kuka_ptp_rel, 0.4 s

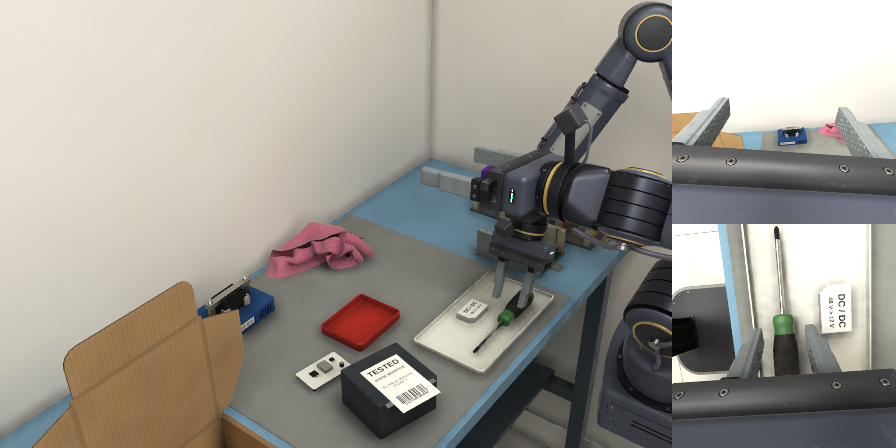R joints -31 48 -6 111 11 22 106, 388 47 61, 0 34 -94, 100 1 0, 42. L joints -2 -53 -21 125 20 24 115, 305 384 501, 100 -1 -7, -2 -99 -16, 110. Torso joints 579. Base. Camera -150 1122 939, 57 -64 -52, -76 -65 -5

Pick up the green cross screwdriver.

R: PTP_REL {A1 0.17, A2 0.63, A3 0.12, A4 -0.22, A5 0.07, A6 -0.41, A7 -0.14}
